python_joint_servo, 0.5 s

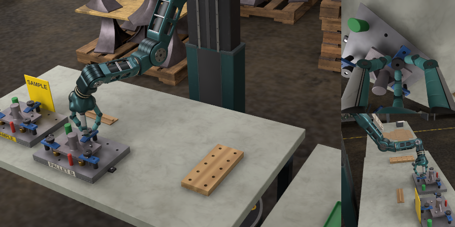R joints 13 26 73 -37 -84 -112, 521 -171 89, -1 0 -100, -13 99 0, 36, tips 0 -26 152, 23 13 152, -23 13 153. Torso joints 820. Base. Camera 1590 1019 1080, -68 -51 -52, -56 82 -8
arm.servo_j([0.232, 0.454, 1.279, -0.646, -1.474, -1.958])
arm.gripper.move(0.036)
arm.move_thumb(0.000, -0.026, 0.152)
arm.move_index(0.023, 0.013, 0.152)
arm.move_middle(-0.023, 0.013, 0.153)
torso.move(0.820)
base.move(0.000, 0.000, 0.000)

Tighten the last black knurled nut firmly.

arm.servo_j([0.334, 0.324, 1.487, -0.181, -1.134, -2.864])
arm.move_thumb(0.000, -0.025, 0.152)
